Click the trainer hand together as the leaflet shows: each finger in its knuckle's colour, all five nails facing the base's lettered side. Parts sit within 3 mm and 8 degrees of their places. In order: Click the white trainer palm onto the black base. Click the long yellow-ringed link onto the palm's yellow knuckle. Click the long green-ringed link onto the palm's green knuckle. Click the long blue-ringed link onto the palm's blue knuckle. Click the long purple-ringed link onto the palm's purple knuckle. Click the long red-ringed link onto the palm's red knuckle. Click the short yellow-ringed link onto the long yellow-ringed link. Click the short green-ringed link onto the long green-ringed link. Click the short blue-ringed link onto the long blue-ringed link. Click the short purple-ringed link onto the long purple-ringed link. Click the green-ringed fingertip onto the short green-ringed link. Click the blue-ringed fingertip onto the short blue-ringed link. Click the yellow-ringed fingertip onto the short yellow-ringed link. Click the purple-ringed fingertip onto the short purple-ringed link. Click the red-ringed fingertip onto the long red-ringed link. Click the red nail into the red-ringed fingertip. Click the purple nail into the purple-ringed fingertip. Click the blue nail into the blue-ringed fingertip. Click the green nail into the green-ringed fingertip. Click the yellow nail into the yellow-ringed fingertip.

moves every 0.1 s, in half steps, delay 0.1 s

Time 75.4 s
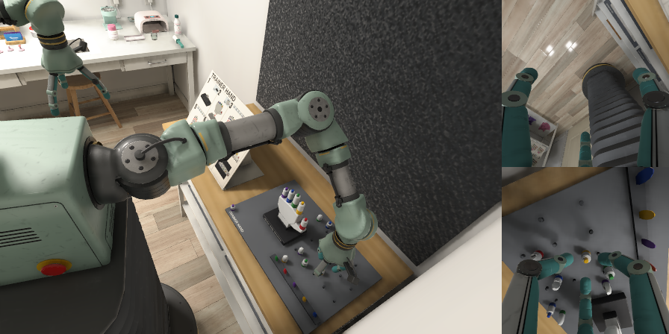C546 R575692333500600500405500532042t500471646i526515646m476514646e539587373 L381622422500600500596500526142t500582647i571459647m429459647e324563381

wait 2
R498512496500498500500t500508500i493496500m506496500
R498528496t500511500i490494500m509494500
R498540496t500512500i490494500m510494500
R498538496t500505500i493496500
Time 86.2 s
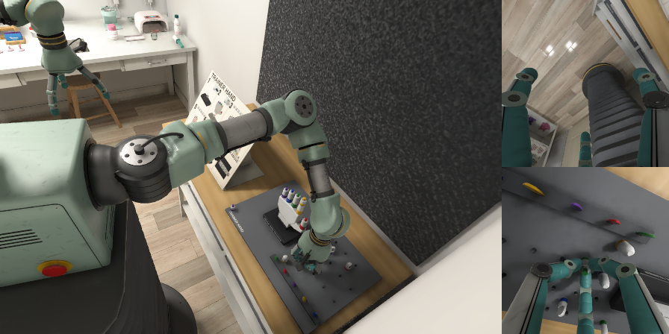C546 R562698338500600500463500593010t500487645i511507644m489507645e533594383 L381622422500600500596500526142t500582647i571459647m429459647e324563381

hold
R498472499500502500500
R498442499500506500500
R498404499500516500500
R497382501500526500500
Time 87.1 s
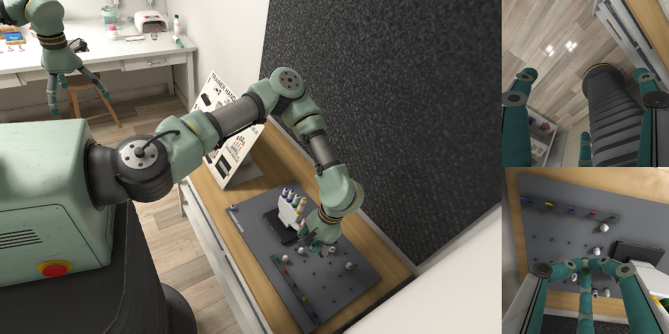C546 R561672340500600499483501599010t500487645i511507644m489507645e526585391 L381622422500600500596500526142t500582647i571459647m429459647e324563381

R477384561502538501500
R473390571500540500500
R469398582500538500500
R467410588500538500500
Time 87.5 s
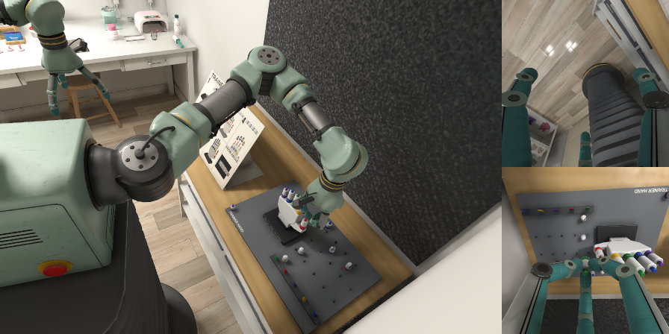C546 R558653351500600500506500600010t500487645i511507644m489507645e514577400 L381622422500600500596500526142t500582647i571459647m429459647e324563381

R463438598502538501500
R463472598502536501500
R471514574501526503500
R483540541502516501500
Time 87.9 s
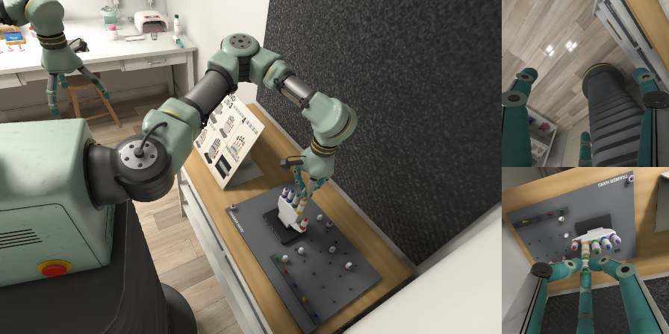C546 R552643367501600500527500596010t500487645i511507644m489507645e499575409 L381622422500600500596500526142t500582647i571459647m429459647e324563381

R494540513
hold
R499504497500500500500
hold
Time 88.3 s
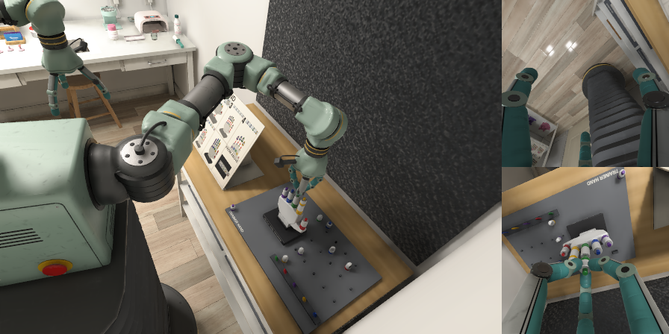C546 R551650371500600500532500595010t500487645i511507644m489507645e496581412 L381622422500600500596500526142t500582647i571459647m429459647e324563381

hold
hold
Rm535478466
hold
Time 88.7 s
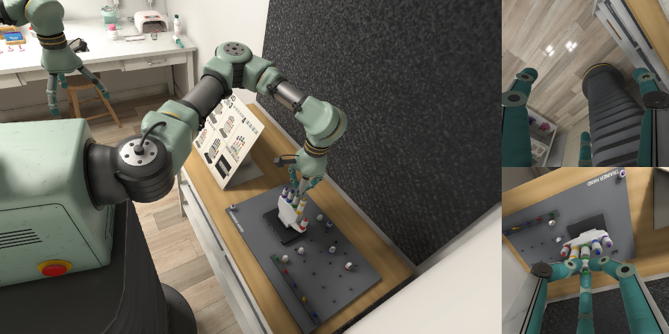C546 R550649371500600500531500595010t500487645i511507644m489507645e495581412 L381622422500600500596500526142t500582647i571459647m429459647e324563381

R498500496
R497502498
R498504499
R501506498
R501508498
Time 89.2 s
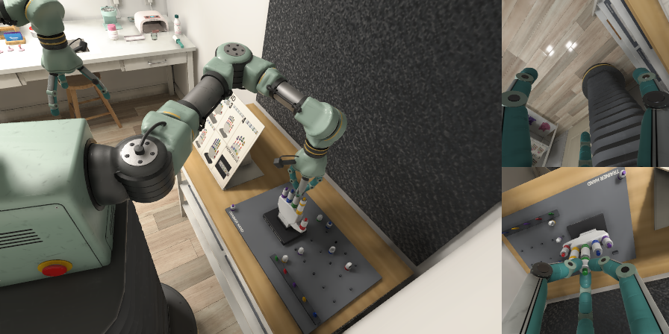C546 R550650371500600500531500595010t500487645i511507644m489507645e495582412 L381622422500600500596500526142t500582647i571459647m429459647e324563381

R499510497
R499510497e500504500
R499510497
R499512497
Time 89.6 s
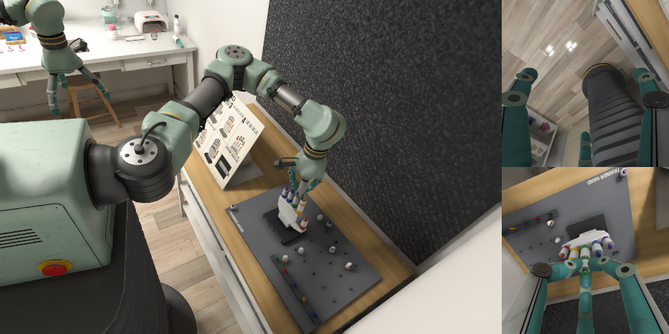C546 R551652371500600500531500595010t500487645i511507644m489507645e496583412 L381622422500600500596500526142t500582647i571459647m429459647e324563381

R499514497
R499518497
R499522497
R501498498
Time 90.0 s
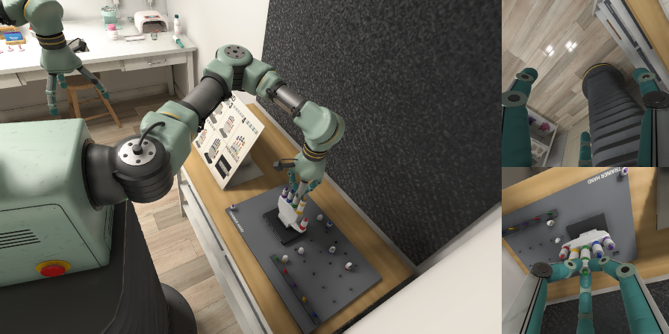C546 R551653371500600500531500595009t500487644i511507644m489507644e496583412 L381622422500600500596500526142t500582647i571459647m429459647e324563381

R501498498
hold
hold
hold
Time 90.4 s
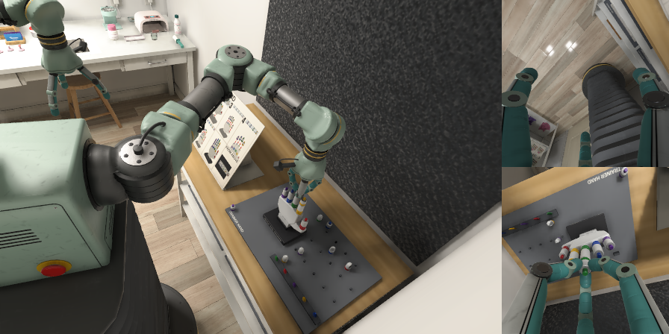C546 R551653371500600500531500595009t500487644i511507644m489507644e496583412 L381622422500600500596500526142t500582647i571459647m429459647e324563381

hold
Rt500527482i468481472m533481471
R499498497t500513493i484490490m517490489
Rt500499500i499500500m500500501
R499496497t500498500i501501500m499501500
R499496497t500498500i502501500m498501500
R499492497t500497499i502502499m497502499
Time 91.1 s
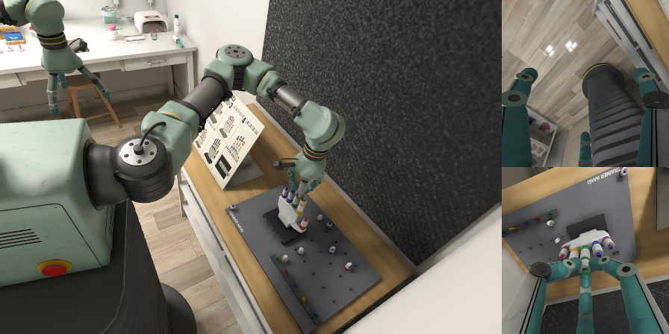C546 R551652371500600500531500595014t500484645i512508645m488508645e496583412 L381622422500600500596500526142t500582647i571459647m429459647e324563381

R506468499500502500500t500489500i509505500m490506500
R517448499500506500500t500487501i512507501m489506501
R553456503500514500500t500491502
R588488504500522500500i506503501
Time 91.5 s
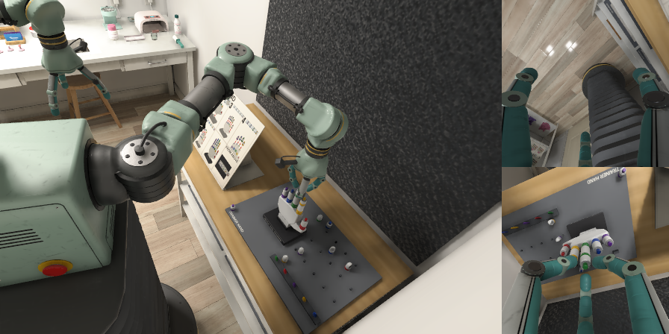C546 R552649371500600500532500595031t500475645i519512645m480512645e496581412 L381622422500600500596500526142t500582647i571459647m429459647e324563381

R610532507500528500500t500499501i502501501m497501501
R613564506502532501500
R606584506503532499500
R597594505501532498500
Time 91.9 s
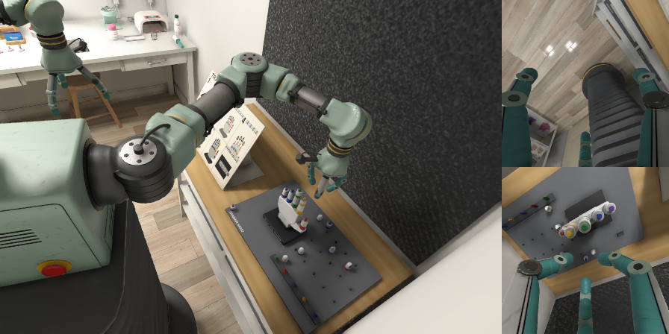C546 R568651373499600499546501589041t500471647i525515646m475514646e508587407 L381622422500600500596500526142t500582647i571459647m429459647e324563381

R583602504501532498500
R572610503501532498500e549588453
R556620502502532497500e544584454
R541624503502530497500e532582458
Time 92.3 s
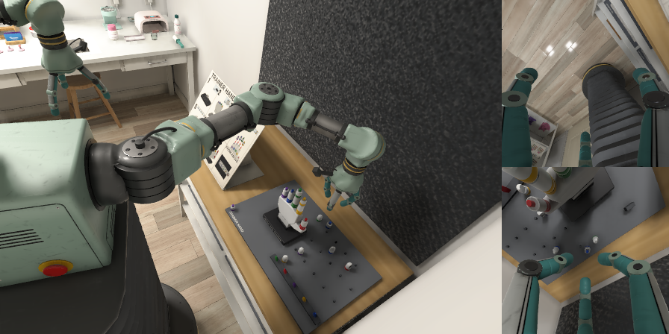C546 R583668374498600499561501579042t500471647i525515646m475514646e519602399 L381622422500600500596500526142t500582647i571459647m429459647e324563381

R523612501501526498500e516576468
R511590498501522498500
R501556498501514498500
hold
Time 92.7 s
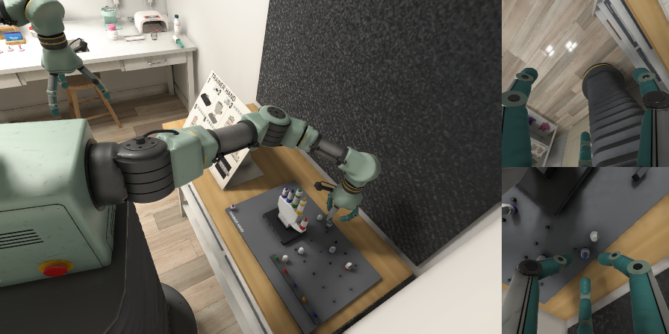C546 R589688375499600500573501568042t500471647i525515646m475514646e523614392 L381622422500600500596500526142t500582647i571459647m429459647e324564381

hold
hold
hold
hold
